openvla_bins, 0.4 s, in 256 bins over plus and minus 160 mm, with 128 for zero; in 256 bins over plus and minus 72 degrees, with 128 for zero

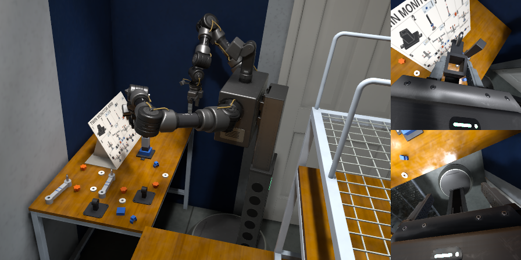R -11 -123 2059, -7 86 50, 33 -46 83, 110. L -321 -68 1868, -21 33 92, 96 -11 25, 44. Base. Camera 2013, 7 -86 -50

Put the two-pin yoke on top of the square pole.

128 128 128 128 128 128 255 161 92 196 142 157 150 78 128 128 128
